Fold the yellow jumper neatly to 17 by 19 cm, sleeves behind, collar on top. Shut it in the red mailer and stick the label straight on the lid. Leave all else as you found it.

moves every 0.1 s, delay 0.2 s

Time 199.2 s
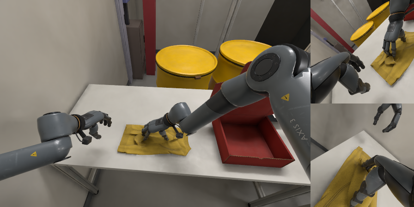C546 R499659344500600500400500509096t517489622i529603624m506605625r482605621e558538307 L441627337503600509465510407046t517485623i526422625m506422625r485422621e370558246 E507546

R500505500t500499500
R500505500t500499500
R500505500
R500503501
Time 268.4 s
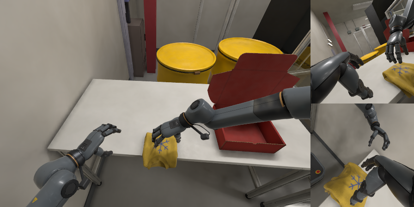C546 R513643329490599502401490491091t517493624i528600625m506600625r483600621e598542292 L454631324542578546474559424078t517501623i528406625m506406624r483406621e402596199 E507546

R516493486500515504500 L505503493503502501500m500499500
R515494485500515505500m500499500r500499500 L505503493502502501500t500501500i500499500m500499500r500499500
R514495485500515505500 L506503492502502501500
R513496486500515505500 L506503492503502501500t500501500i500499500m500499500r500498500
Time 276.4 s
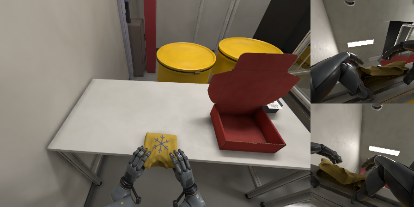C546 R519667320454497589501400498086t517495624i528598625m506598625r483598621e557626227 L487667323563497578502600502086t517505623i528403625m506402624r483402621e423624247 E507546

R500497499t500506501i500496500m500498500r501494500 L500497499t500498500i500502500m500502500r500502500
R500497498t500499500i500501500m500499500r500497500 L499497498m500502500
R499497497t500503500i500498500m500498500r500495500 L499497497t500498500i500502500m500502500
R499497496t500498499i500500499m500498500r500501500 L499497496r500502500
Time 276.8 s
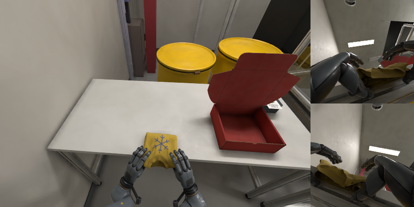C546 R519666319454498589501400498079t517500624i528594625m506597625r483594621e557626225 L488665323563497578503600502082t517502623i528404625m506403624r483404621e422623246 E507546

R500497496t500499500i500499500m500499500r500498500 L500497496t500498500i500502500m500502500
R500497496t500505500i500496500m500497500r500496500 L500497496m500502500r500502500
R500497496t500503500i500498500m500497500r500499500 L500497496t500498500i500502500m500503500
R500497497i500497500m500499500r500497500 L500497497500500501500t500495500i500503500m500501500r501507500
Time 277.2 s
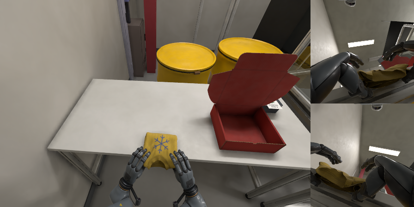C546 R518664318454498589501400498079t517498624i528594625m506595625r483593621e558626222 L487664321563497578503600502078t517500623i528406625m506405624r483405621e421623244 E507546

R500497497499500500500t500498499m500498500r500501500 L500496497499500501500t500498500m500503500r500502500
R499496497t500499500i500499500m500499500r500498500 L499496497499500501500t500495500i500503500m500502500r501506500
R499496498499500499500t500505500i500496500m500498500r500496500e507498493 L500496498499500501500t500499500m500503500r500500499
R499496499499500499500t500501500i500499500m500500499r500499500e510498494 L501497498499500501500
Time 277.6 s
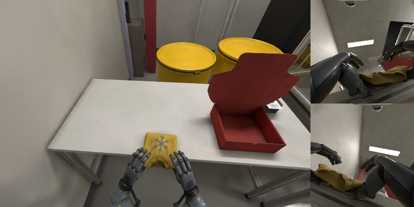C546 R518663316454498589501400499073t517502624i528591625m506593625r484590621e558625219 L487663320563498578502600501072t517497623i528409625m506408624r484410621e418622242 E507546

R500496499498500499500t500504500i500498500m500499500r500497500e509498494 L500496499499500501500t500499500i500502500m500503500r500500499
R500496499498500499500t500500499m500498500r500501500 L500496500498500501500m500502500r500501500
R500496499498500499500t500502500i500498500m500499500r500497500 L500495500498500501500t500498500i500502500m500503500r500502501
R499496500t500507500i500495500m500497500r500496500 L500496499498500501500t500495500i500503500m500501500r501507501
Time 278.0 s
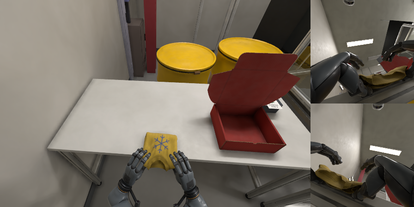C546 R518661316454501589500400501069t517504624i527588625m506591624r484587621e562624216 L487661319563501578500600499068t517495623i527411624m506411624r484411620e416621240 E507546

R499496500498500499500t500503500i500498500m500495500r500498500 L500496499499500502500t500497500m500502500r500503500
R500496500498500499500t500504500i500498500m500499500r500497500 L500496500499500502500t500496500i500503500r501506500
R500496500498500499500t500501500m500498500r500500501 L501495500498500501500t500499500m500503500r500499500
R500496500498500499500i500499500r500497500 L501495500498500501500t500496500i500503500m500501500r500504500
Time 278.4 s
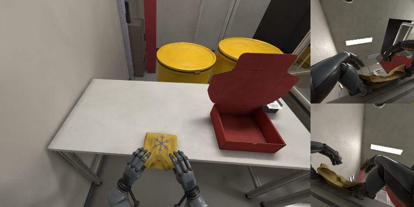C546 R518660316454504589498400504061t517509624i527585625m506587624r484585621e563624214 L487660319563504578497600497062t517492623i527414624m506413624r484416621e414620238 E507546

R500495500498500499500t500506500i500496500m500498500r500496500 L500496501498500502500t499499500i500502500m500502500r500499500
R500495501498500499500t500501500i500499500m500496500r500499500 L500496502498500502500t500496500i500502500m500501500r500504500
R500496502497500498500t500504500i500498500m500498500r500497500 L501496502498500502500t500499500m500503500r500499500
R500497502497500498500t500499500m500498500r500501500 L501496502498500502500t500497500i500502500m500501500r500504500
